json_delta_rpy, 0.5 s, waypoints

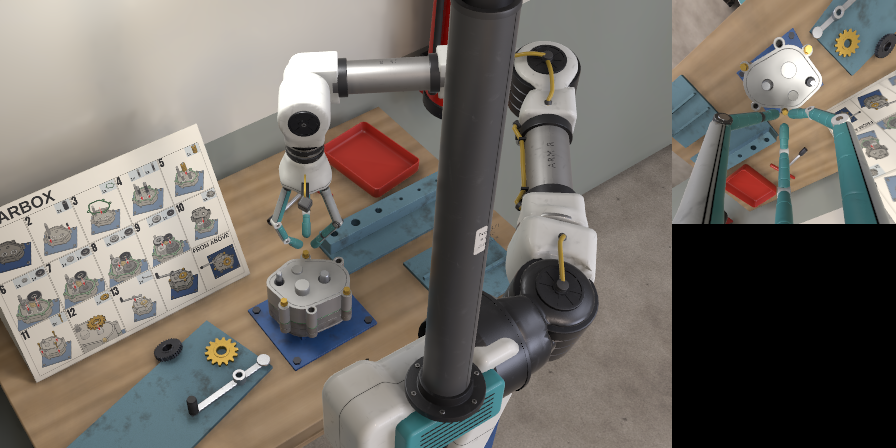R 495 -129 159, 0 0 -100, 88 47 0, 16, tips 0 -15 199, 12 7 199, -12 7 199. Base. Camera -408 406 1342, 56 -37 -74, -54 -84 1

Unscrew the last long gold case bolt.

{"arm": {"position": {"x": -24.7, "y": -4.1, "z": 7.7}, "rotation": {"roll": 0.0, "pitch": 0.0, "yaw": -74.2}, "thumb": {"thumb_x": 0.0, "thumb_y": -0.1, "thumb_z": 0.0}, "index": {"index_x": -0.3, "index_y": -0.1, "index_z": -0.1}, "middle": {"middle_x": -0.5, "middle_y": -0.2, "middle_z": -0.3}}, "base": {"forward": 0.0, "left": 0.2, "turn_left": 0.0}}
